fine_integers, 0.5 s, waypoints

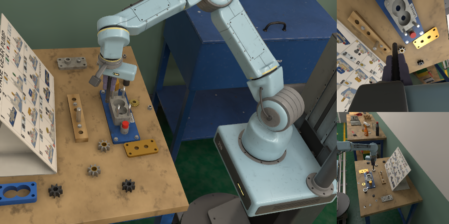R 566 -173 179, 1 0 -100, -91 42 0, 11. Camera 821 788 1071, -32 -65 -69, -94 28 17
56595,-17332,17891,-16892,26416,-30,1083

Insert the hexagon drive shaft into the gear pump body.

51213,-19391,13589,-22120,22272,44,0
